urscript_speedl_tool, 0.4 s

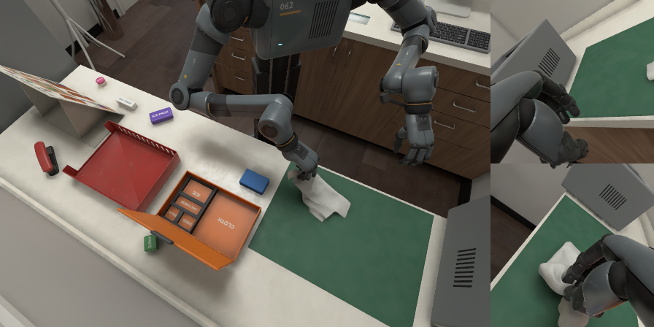R 149 694 328, 1 100 -1, 84 -2 -54, 0, tips 17 45 121, 25 60 125, 6 59 124, -13 54 121. L 458 672 357, 1 98 -18, -12 18 98, 32, tips 17 -23 123, 26 -71 125, 6 -71 124, -15 -71 121. Base. Camera 800, -5 89 45, 100 5 0

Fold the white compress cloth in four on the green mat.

speedl(in_tool([-0.026, 0.012, -0.069, -0.02, 0.01, -0.03]), a=5) # right
rq_move(255) # right
set_thumb([0.000, 0.000, 0.000]) # right
set_index([0.000, 0.000, 0.000]) # right
set_middle([0.000, 0.000, 0.000]) # right
set_ring([0.000, 0.000, 0.000]) # right
speedl(in_tool([0.000, 0.000, 0.000, 0.00, 0.00, 0.00]), a=5) # left
rq_move(170) # left
set_thumb([0.000, 0.000, 0.000]) # left
set_index([0.000, 0.000, 0.000]) # left
set_middle([0.000, 0.000, 0.000]) # left
set_ring([0.000, 0.000, 0.000]) # left
set_base([0.000, 0.000, 0.000])
